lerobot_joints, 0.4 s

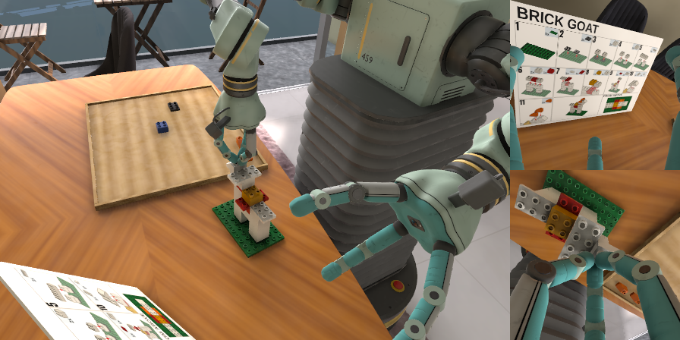R joints 105 7 -105 91 -103 92 -43, 475 34 912, 0 0 -100, 9 -100 0, 2, tips 0 -9 147, 8 5 146, -8 4 146. L joints -37 98 38 130 -161 54 24, 539 399 1049, 92 -2 -39, 31 -57 76, 142, tips 0 82 147, 71 -41 147, -71 -41 147. Torso joints 287. Base. Camera 718 524 1345, -38 -66 -65, -88 47 4
{"right_j1.pos": 104.7, "right_j2.pos": 7.0, "right_j3.pos": -104.6, "right_j4.pos": 90.6, "right_j5.pos": -102.8, "right_j6.pos": 92.3, "right_j7.pos": -42.7, "right_grip.pos": 2, "right_thumb_x.pos": 0.0, "right_thumb_y.pos": -9.5, "right_thumb_z.pos": 146.6, "right_index_x.pos": 7.7, "right_index_y.pos": 4.5, "right_index_z.pos": 146.2, "right_middle_x.pos": -7.6, "right_middle_y.pos": 4.3, "right_middle_z.pos": 146.3, "left_j1.pos": -36.9, "left_j2.pos": 97.7, "left_j3.pos": 37.6, "left_j4.pos": 130.3, "left_j5.pos": -161.1, "left_j6.pos": 53.7, "left_j7.pos": 23.6, "left_grip.pos": 100, "left_thumb_x.pos": 0.0, "left_thumb_y.pos": 82.0, "left_thumb_z.pos": 146.6, "left_index_x.pos": 71.1, "left_index_y.pos": -41.0, "left_index_z.pos": 146.5, "left_middle_x.pos": -71.1, "left_middle_y.pos": -41.0, "left_middle_z.pos": 146.5, "t1.pos": 287.4, "forward.pos": 0.0, "left.pos": 0.0, "turn_left.pos": 0.0}

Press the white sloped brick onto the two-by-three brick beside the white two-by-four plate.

{"right_j1.pos": 106.1, "right_j2.pos": 7.1, "right_j3.pos": -104.1, "right_j4.pos": 90.4, "right_j5.pos": -101.8, "right_j6.pos": 93.3, "right_j7.pos": -43.6, "right_grip.pos": 3, "right_thumb_x.pos": 0.0, "right_thumb_y.pos": -9.8, "right_thumb_z.pos": 146.7, "right_index_x.pos": 8.4, "right_index_y.pos": 5.2, "right_index_z.pos": 146.6, "right_middle_x.pos": -8.6, "right_middle_y.pos": 5.3, "right_middle_z.pos": 147.2, "left_j1.pos": -36.8, "left_j2.pos": 97.6, "left_j3.pos": 37.6, "left_j4.pos": 130.4, "left_j5.pos": -161.1, "left_j6.pos": 53.9, "left_j7.pos": 23.5, "left_grip.pos": 100, "left_thumb_x.pos": 0.0, "left_thumb_y.pos": 82.0, "left_thumb_z.pos": 146.6, "left_index_x.pos": 71.1, "left_index_y.pos": -41.1, "left_index_z.pos": 146.5, "left_middle_x.pos": -71.1, "left_middle_y.pos": -41.0, "left_middle_z.pos": 146.5, "t1.pos": 287.4, "forward.pos": 0.0, "left.pos": 0.2, "turn_left.pos": 0.0}
